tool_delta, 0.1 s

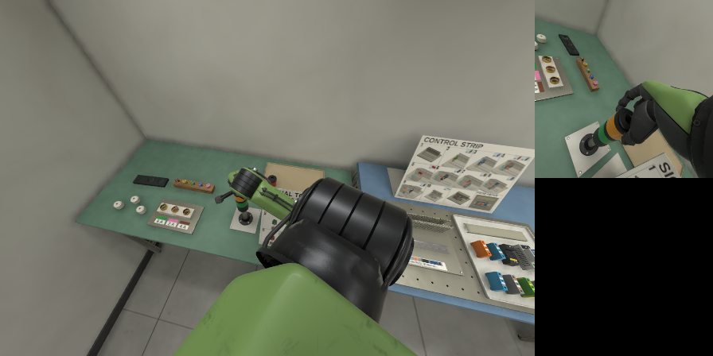R -111 590 360, 0 100 0, -38 0 93, 20, tips -2 21 124, 30 68 125, 6 45 69, -10 42 62. Base. Head -52 54. Camera 852, 0 81 59, 100 0 0

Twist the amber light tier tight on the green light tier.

R498501500500500501488t517510499i489492498m500500500r500500500 B500500500 E501500
